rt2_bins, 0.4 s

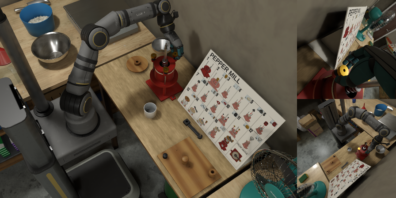R 547 9 203, 0 0 -100, 3 -100 0, 31, tips 13 18 105, 17 62 105, 3 61 106. Base. Camera -64 -731 1183, 31 49 -81, 84 -53 0

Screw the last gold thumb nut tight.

0 117 120 128 128 128 128 159 128 128 128 128 126 128 128 128 128 128 128 128
